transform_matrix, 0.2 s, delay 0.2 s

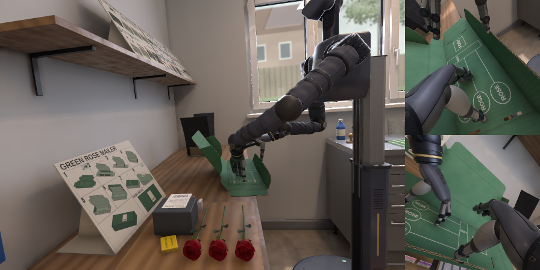R 432 -76 104, 44 -2 -90, 90 -4 44, 96, tips 21 -10 124, 21 105 124, 4 106 125, -12 107 122, -28 104 102. L 484 40 21, -9 5 -100, -6 100 5, 90, tips 15 6 125, 21 -99 126, 4 -99 125, -13 -100 122, -28 -100 105. Base. Camera 498 1214 393, 15 -98 -13, -99 -14 -8
right matrix: 0.043 0.897 0.440 0.432 0.999 -0.040 -0.016 -0.076 0.003 0.440 -0.898 0.104; gripper: 0.096; thumb: 0.021 -0.010 0.124; index: 0.021 0.105 0.124; middle: 0.004 0.106 0.125; ring: -0.012 0.107 0.122; little: -0.028 0.104 0.102
left matrix: -0.994 -0.062 -0.086 0.484 -0.067 0.997 0.047 0.040 0.083 0.053 -0.995 0.021; gripper: 0.090; thumb: 0.015 0.006 0.125; index: 0.021 -0.099 0.126; middle: 0.004 -0.099 0.125; ring: -0.013 -0.100 0.122; little: -0.028 -0.100 0.105
base: 0.000 0.000 0.000

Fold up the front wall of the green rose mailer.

right matrix: 0.064 0.884 0.463 0.409 0.998 -0.056 -0.032 -0.078 -0.002 0.464 -0.886 0.109; thumb: 0.016 -0.012 0.123; index: 0.021 0.106 0.124
left matrix: -0.992 -0.057 -0.109 0.480 -0.067 0.993 0.094 0.046 0.103 0.101 -0.990 0.008; gripper: 0.088; thumb: 0.015 0.005 0.125; middle: 0.004 -0.095 0.128
